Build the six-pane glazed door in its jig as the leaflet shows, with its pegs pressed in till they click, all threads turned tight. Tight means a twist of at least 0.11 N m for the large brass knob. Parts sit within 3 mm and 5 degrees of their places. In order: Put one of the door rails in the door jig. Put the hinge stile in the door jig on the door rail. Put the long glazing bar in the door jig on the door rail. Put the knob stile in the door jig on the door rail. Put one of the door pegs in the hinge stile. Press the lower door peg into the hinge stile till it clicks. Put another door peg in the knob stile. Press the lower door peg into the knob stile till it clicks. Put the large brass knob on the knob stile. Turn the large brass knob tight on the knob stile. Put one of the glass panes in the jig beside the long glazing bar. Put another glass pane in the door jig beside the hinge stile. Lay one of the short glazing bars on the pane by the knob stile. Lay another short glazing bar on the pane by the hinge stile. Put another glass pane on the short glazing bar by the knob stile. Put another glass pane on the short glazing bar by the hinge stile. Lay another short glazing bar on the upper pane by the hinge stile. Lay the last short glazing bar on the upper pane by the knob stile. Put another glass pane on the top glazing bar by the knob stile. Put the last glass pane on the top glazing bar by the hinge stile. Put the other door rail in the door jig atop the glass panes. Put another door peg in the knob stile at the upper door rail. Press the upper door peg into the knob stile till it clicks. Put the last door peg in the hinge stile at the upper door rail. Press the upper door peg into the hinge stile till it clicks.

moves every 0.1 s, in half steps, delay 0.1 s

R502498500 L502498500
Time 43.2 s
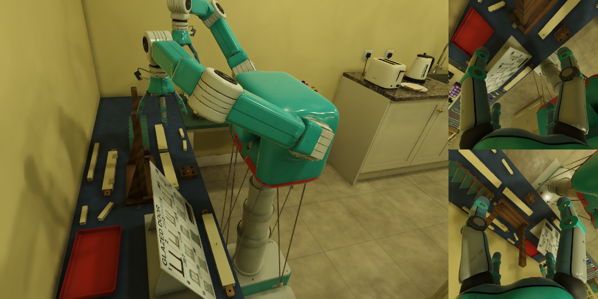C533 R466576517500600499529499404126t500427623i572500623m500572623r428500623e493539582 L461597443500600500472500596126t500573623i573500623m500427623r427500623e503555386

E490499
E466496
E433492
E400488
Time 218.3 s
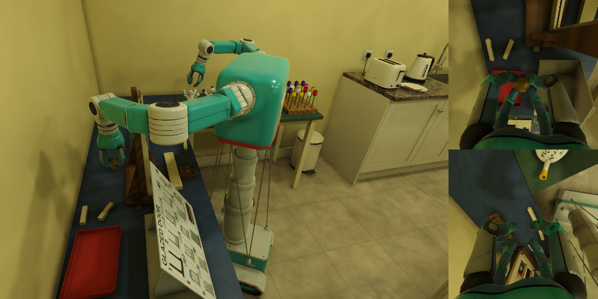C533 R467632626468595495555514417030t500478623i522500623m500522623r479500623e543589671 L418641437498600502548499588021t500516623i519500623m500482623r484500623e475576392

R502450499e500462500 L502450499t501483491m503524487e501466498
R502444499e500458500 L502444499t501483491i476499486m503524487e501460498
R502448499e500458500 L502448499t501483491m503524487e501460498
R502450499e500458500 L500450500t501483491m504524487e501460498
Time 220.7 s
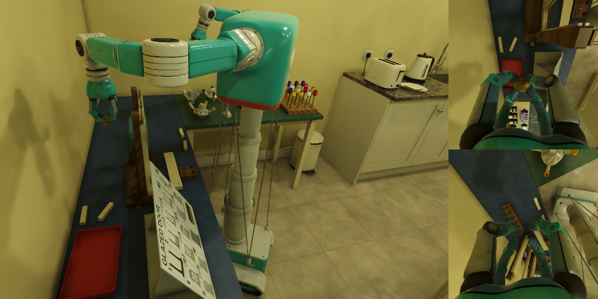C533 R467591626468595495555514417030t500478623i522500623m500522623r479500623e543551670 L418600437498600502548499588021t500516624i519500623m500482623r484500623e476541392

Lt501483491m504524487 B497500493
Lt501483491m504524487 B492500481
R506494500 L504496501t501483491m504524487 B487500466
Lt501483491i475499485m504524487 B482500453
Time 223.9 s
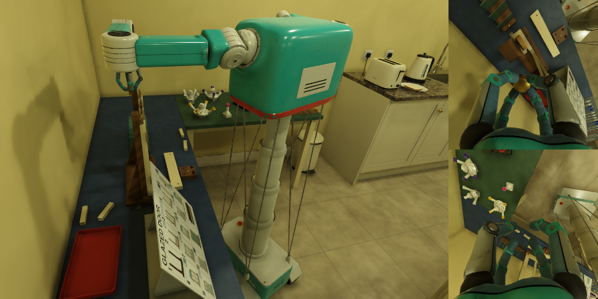C533 R567591629471595514497514401030t500478623i522500623m500522623r479500623e654551622 L417600503500600503590499544020t500516623i519500623m500482623r485500623e438551433

Lt501480488i470499480m505529482r525499484e504572508
Lt501480488i470499480m505529482r525499484e506572512
Lt501480488i470499480m505529482r525499484e507572521
Lt501480488i470499480m505529482r525499484e509570525
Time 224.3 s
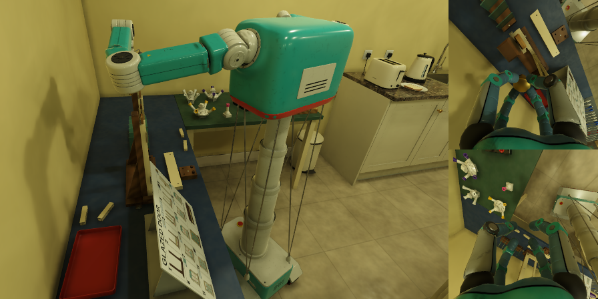C533 R567591629471595514497513401030t500478623i522500623m500522623r479500623e654551622 L417600503500600503590499544020t500516623i519500623m500482623r485500623e440566435

Lt501480489i470499480m505529482r525499484e511568529
L503498500t501480489i470499480m505529482r525499484e509552527
Lt501480489i470499480m505529482r525499484e505526517
Lt501480488i470499480m505529482r525499484
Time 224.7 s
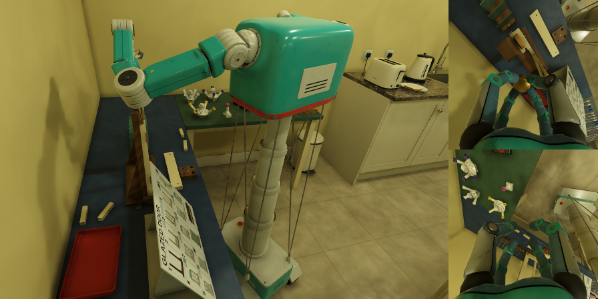C533 R567591629471595514497513401030t500478623i522500623m500522623r479500623e654551622 L417600503499600503590499544020t500516623i519500623m500482623r484500623e442577440

L501496498500500500500t501480488i470499480m505529482r525499484
L501498498t501480488i469499480m505529482r525499484
Lt501480489i469499480m505529482r525499484
L504500498503502500500t501480489i469499480m505529482r525499484
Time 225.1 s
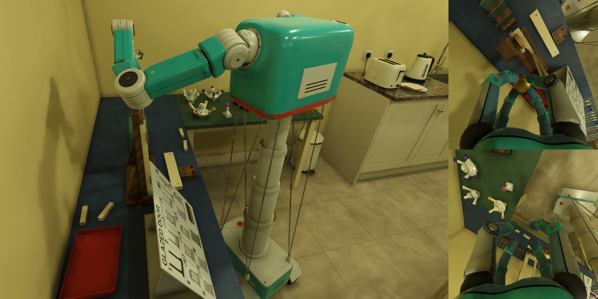C533 R567591629471595514497514401030t500478623i522500623m500522623r479500623e654551622 L417600503499600503590499544020t500516623i519500623m500482623r484500623e442577440

L510502497507502501500t501480489i470499480m505529482r525499484e506498479
L527512498515504504500t501479488i469499479m505530481r525499483e515498458
L548526497523504506500t501479488m505530481r526499483e527498433
L567542499529502508500t501479487i468499478m505531480r526499482e542512424
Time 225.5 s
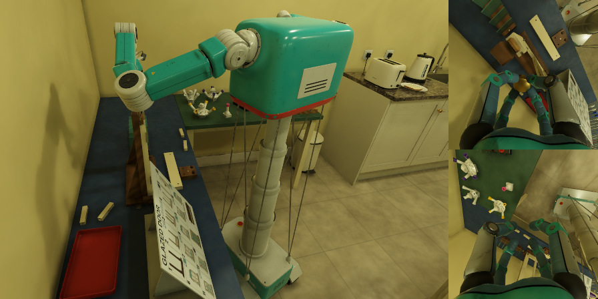C533 R567591629471595514497513401030t500478623i522500623m500522623r479500623e654551622 L421602503498599511591498542020t500516623i519500623m500482623r484500623e443577436

L580556502528500509500t501478487i468499477m505531480r527499482
L583566507526496513500t501478486m505532479r527499481
L579574513523490516500t501478486m505531479r527499481
L568580517521484519500t501478486i468499477m505531479r527499481e580580479
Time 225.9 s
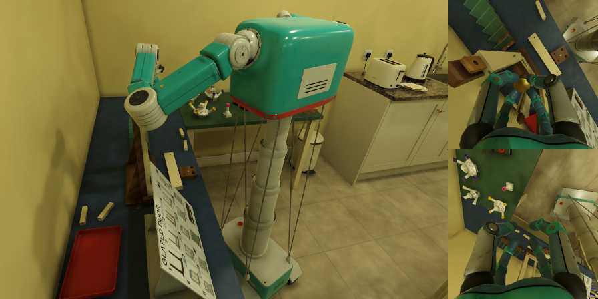C533 R567591629471595514497514401030t500478623i522500623m500522623r479500623e654551622 L440618505487594532590497544020t500516623i518500622m500482623r484500623e458587420

L553582523518480522500t501478487i468499478m505531479r527499482e584586497
L535576527513478525500t501478487i468499478m505532479r527499481
L518566529507476526500t501478487i468499478m505532479r527499481
L504556531503474528500t501478487i468499478m505532479r527499482
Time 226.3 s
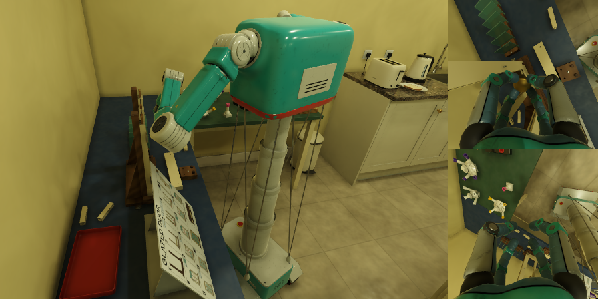C533 R567591629471595514497514401030t500478623i522500623m500522623r479500623e654551622 L447634511466586537581507558020t500516623i518500622m500482623r484500623e474604421

L492546529502474530500t501478487i468499478m505532479r527499482
L489538527499474530500t501478487i468499478m505532479r527499482
L487532523498476529500t501478487i468499478m505532479r527499482
L488526521495476529500t501478487i468499478m505532479r527499482
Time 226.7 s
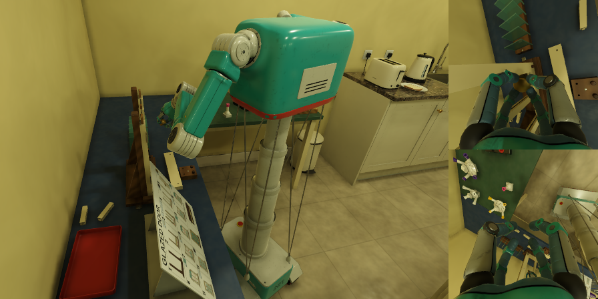C533 R567591629471595514497514401030t500478623i522500623m500522623r479500623e654551622 L445643517445578530567520571020t500516623i518500622m500482623r484500623e481612428

L490522520494476531500t501478487i468499478m505532479r527499482
L491518518492478529500t501478487i468499478m505532479r527499482e519524550
L493516515491480531500t501478487i468499478m505532479r527499482e515520550
L495514513491480531500t501478487i468499478m505532479r527499482e515518550
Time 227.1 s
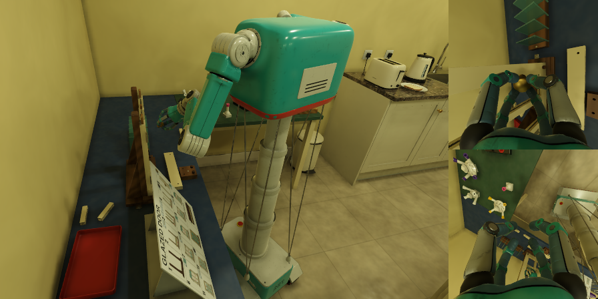C533 R567591629471595514497514401030t500478623i522500623m500522623r479500623e654551622 L442648521423563513545539580020t500516623i518500622m500482623r484500623e487620442

L496514512488480531500t501478487i468499478m505532479r527499482e516516551
L495510509488480531500t501478487i468499478m505532479r527499482e512514550
L498508506488482531500t501478487i468499478m505532479r527499482
L499508504488484531500t501478487i468499478m505532479r527499482
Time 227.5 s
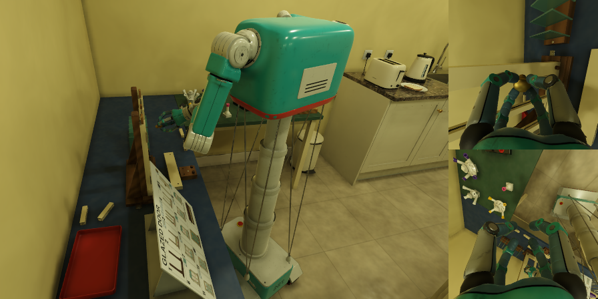C533 R567591629471595514497513401030t500478623i522500623m500522623r479500623e654551622 L440651523410544496522554581020t500516623i518500622m500482623r484500623e490623452

L499506504487484533500t501478487i468499478m505532479r527499482e524510547
L498506503485484532500t501478487i468499478m505532479r527499482e530510549
L496508502484484530500t501478487i468499478m505532479r527499482e529506548
L491506498485486529500t501478487i468499478m505532479r527499482e518502545
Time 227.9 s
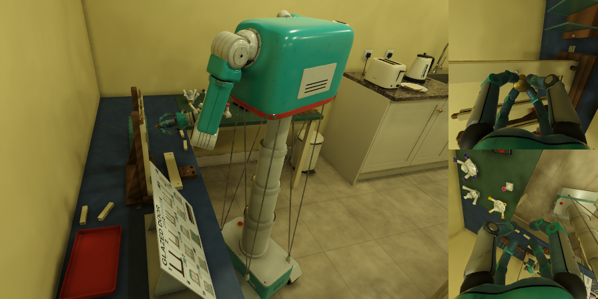C533 R567591629471595514497514401030t500478623i522500623m500522623r479500623e654551622 L439653523404520481498565576020t500516623i518500622m500482623r484500623e495625463

L490506497487488526500t501478487i468499478m505532479r527499482e516502541
L492504497488492521500t501478487i468499478m505532479r527499482e513500533
L494502498490494515500t501478487i468499478m505532479r527499482
L497500498495496509500t501478487i468499478m505532479r527499482
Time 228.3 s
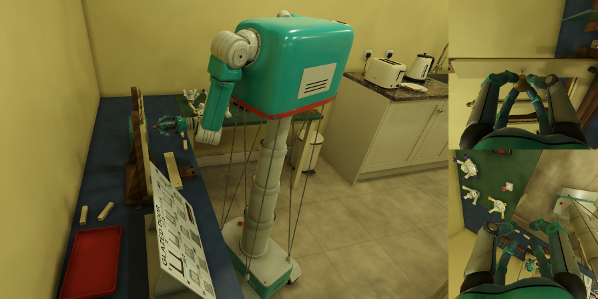C533 R567591629471595514497514401030t500478623i522500623m500522623r479500623e654551622 L437654522404503473483570570020t500516623i518500622m500482623r484500623e498625469

L498498499498498503500t501478487i468499478m505532479r527499482
Lt501478487i468499478m505532479r527499482
Lt501478487i468499478m505532479r527499482
Lt501478487i468499478m505532479r527499482
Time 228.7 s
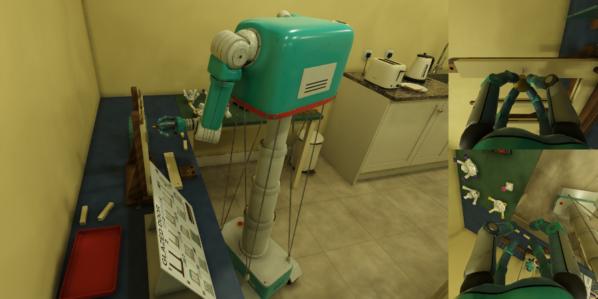C533 R567591629471595514497514401030t500478623i522500623m500522623r479500623e654551622 L437654522404500472480571568020t500516623i518500622m500482623r484500623e497625471

Lt501478487i468499478m505532479r527499482
Lt501478487i468499478m505532479r527499482
Lt501478487i468499478m505532479r527499482
Lt501478487i468499478m505532479r527499482
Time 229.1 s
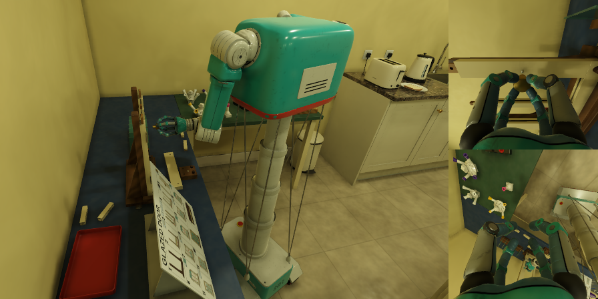C533 R567591629471595514497514401030t500478623i522500623m500522623r479500623e654551622 L437654522404500472480571568020t500516623i518500622m500482623r484500623e497625471

L495498496t501478487i468499478m505532479r527499482
L485498496502500501500t501478487i468499478m505532479r527499482
L481498495t501478487i468499478m505532479r527499482
L481498495t501478487i468499478m505532479r527499482
